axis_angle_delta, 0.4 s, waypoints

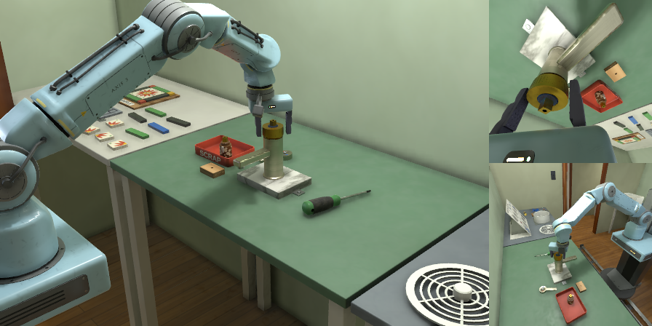R 714 56 147, -1 0 -100, -84 54 0, 64. Base. Camera -192 -950 680, 59 70 -42, 75 -66 -4

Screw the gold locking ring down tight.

position: -0.3 -2.1 0.0; rotation: 0.01 0.00 1.00 42.9
base: 0.0 0.0 0.0
